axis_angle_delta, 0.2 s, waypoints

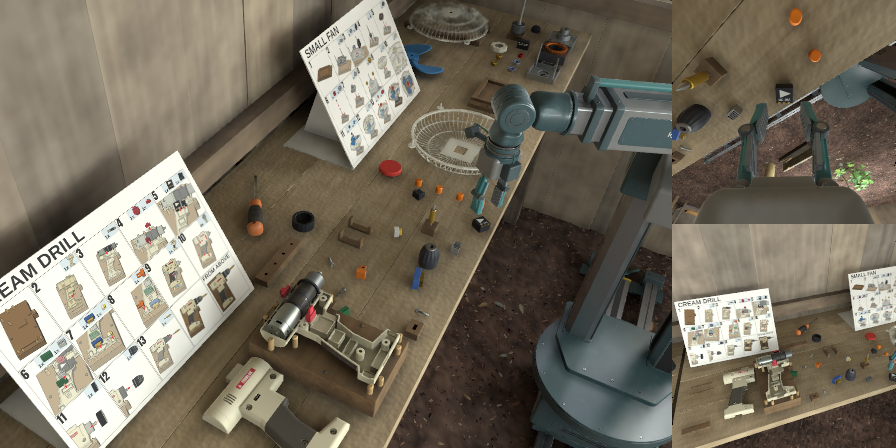R 278 -428 72, 0 0 -100, -83 55 0, 42. Base. Camera 1345 -275 920, -67 -31 -67, -46 89 5

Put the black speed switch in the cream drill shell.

position: -0.1 -0.1 -1.0; rotation: 0.00 0.00 -1.00 1.0
base: 0.0 0.0 0.0
